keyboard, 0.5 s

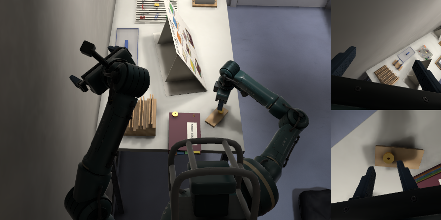R 258 1265 962, -1 100 1, -36 1 -93, 42. L -166 680 633, -51 52 68, 72 -17 67, 110. Base. Camera 1331, 1 81 59, 100 -1 0

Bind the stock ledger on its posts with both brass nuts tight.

R> f35 s6 x40
